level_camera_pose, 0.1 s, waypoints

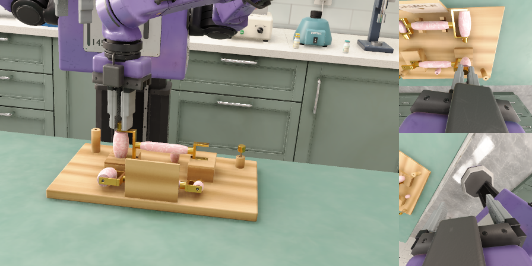R -269 182 1187, 0 100 0, -67 0 74, 94. L -121 331 918, 0 100 0, -95 0 30, 13. Camera 437, 3 35 94, 100 -7 0
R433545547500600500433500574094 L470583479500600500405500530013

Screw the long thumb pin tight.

L470583479500600500404500530021
